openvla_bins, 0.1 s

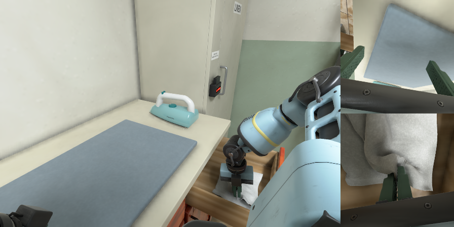R 259 309 704, 16 92 37, 93 0 -38, 4. L -190 227 325, 18 53 83, -95 -14 29, 110. Head -59 25. Camera 1323, 0 -91 -42

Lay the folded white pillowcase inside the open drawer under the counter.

126 129 127 128 126 127 0 128 128 128 128 128 128 255 128 128
